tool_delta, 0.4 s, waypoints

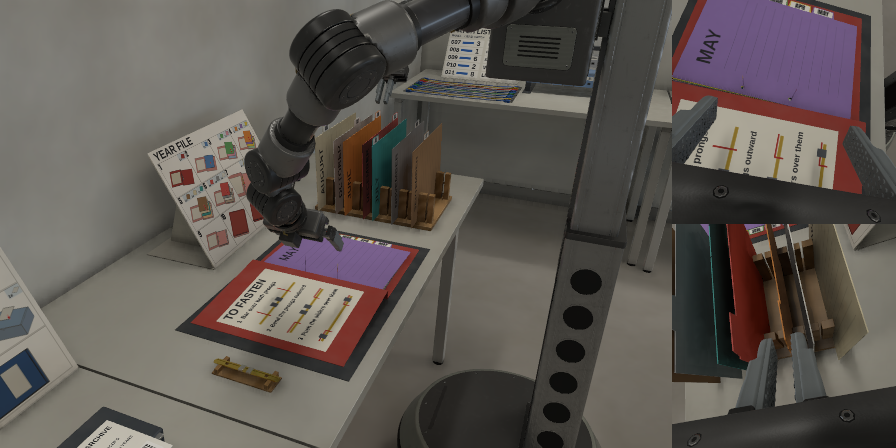R 143 424 1764, -23 74 -63, -92 4 39, 14. L -44 545 1068, 28 71 65, 92 0 -40, 110. Base. Camera 690, 0 43 90, 100 -1 0

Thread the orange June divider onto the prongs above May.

R479501561501500501500 L500500500 B500500500
